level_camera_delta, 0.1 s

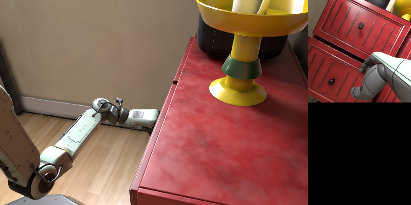R 28 687 803, 57 82 7, 81 -55 -21, 38, tips 20 18 149, 19 97 151, 8 52 89, -13 49 80. Camera 870, -1 56 83, 100 1 0

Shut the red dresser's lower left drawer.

R504499499500500500502t500500500i500504500m500500500r500500499
